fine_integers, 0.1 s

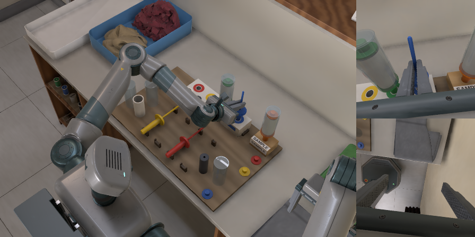R 379 -469 477, 0 0 -100, 0 -100 0, 128. L 753 70 172, 88 0 -47, 0 -100 0, 7. Base. Camera -145 -535 1461, 41 45 -80, 74 -67 0
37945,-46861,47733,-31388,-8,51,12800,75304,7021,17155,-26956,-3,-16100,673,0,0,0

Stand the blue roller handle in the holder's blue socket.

37914,-46843,47748,-31397,-4,41,12800,75283,7058,16888,-26966,-11,-16089,0,2,3,-3
